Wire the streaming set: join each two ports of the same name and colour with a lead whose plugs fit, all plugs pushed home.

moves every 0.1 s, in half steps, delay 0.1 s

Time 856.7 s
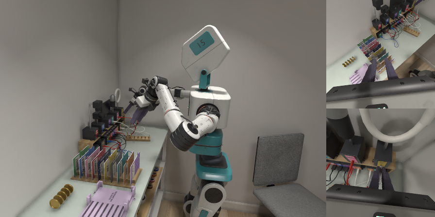C517 R424657714442581513516496599009e536603691 L468604523457582538567500575030e522583435

R492482508
R493484510
R493484512
hold
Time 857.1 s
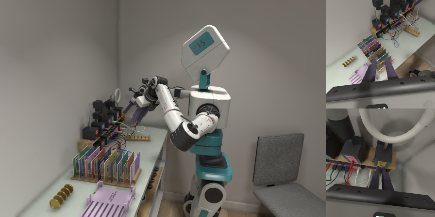C517 R424657714442581512516496599009e536603691 L468604523457582538567500575030e522583435

R493488510501502507500
R493490506499502508500
R492492503497502507500
R493496501498502506500
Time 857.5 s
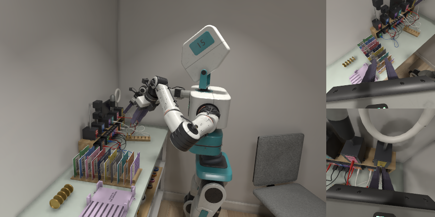C517 R424657714441580511516498599009e537603692 L468604523457582538567500575030e522583435

R491496501498502506500
R492498499
R492498499498500504500
hold
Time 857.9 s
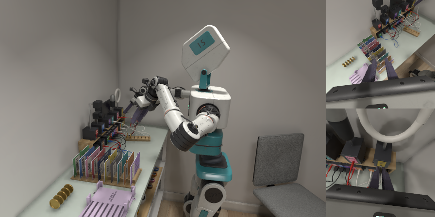C517 R424657714440579510517500599009e537603692 L468604523457582538567500575030e522583435

R492498499499500502500
R494500499
R493498501
R493500501
R494500504
R493502506
R495504507
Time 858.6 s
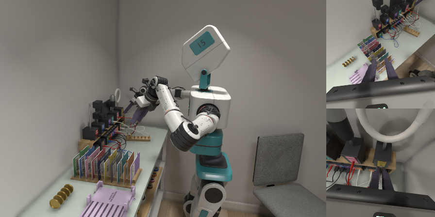C517 R424657714440580509517501599009e537603692 L468604523457582538567500575030e522583435

R494504508
R495506511
R496508514
R496512514
